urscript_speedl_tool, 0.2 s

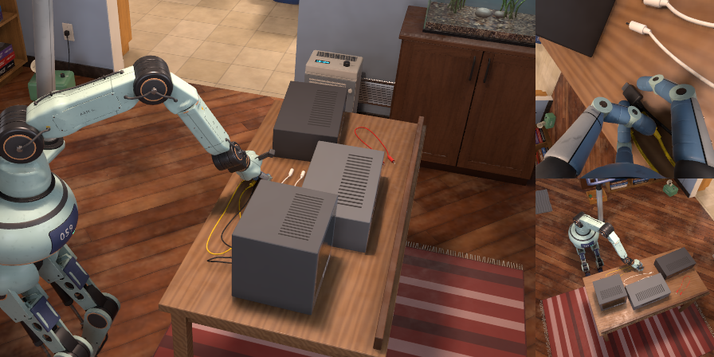R 22 1277 1813, 42 65 64, -15 74 -66, 37, tips 0 28 102, 23 13 146, -21 11 146. Base. Camera 1307, 2 58 81, 100 -3 0

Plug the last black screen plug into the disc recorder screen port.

speedl(in_tool([0.077, 0.014, 0.011, 0.00, 0.00, 0.00]), a=5)
rq_move(178)
set_thumb([0.000, 0.000, 0.000])
set_index([0.000, 0.000, 0.000])
set_middle([-0.019, 0.031, 0.005])
set_base([0.000, 0.000, 0.00])
